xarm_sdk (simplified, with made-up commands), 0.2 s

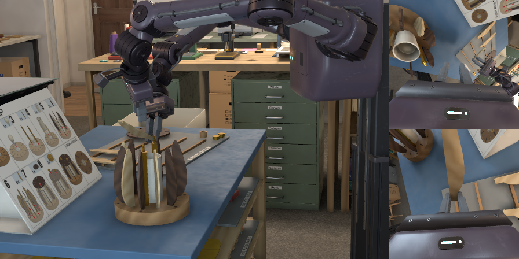R 531 -162 98, 18 56 -81, 74 -62 -26, 17. L 580 105 235, -6 -54 -84, 24 -83 51, 26. Base. Camera 668 1697 574, -14 -96 -24, -99 15 -4
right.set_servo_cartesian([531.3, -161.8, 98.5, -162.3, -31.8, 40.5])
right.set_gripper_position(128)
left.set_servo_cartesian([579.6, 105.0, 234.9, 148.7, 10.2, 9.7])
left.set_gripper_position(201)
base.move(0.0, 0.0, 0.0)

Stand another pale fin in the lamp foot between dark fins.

right.set_servo_cartesian([529.8, -134.4, 105.9, -166.6, -39.5, 51.0])
right.set_gripper_position(0)
left.set_servo_cartesian([580.2, 63.5, 238.6, 143.1, 8.1, -5.2])
base.move(-0.1, 0.0, 0.0)
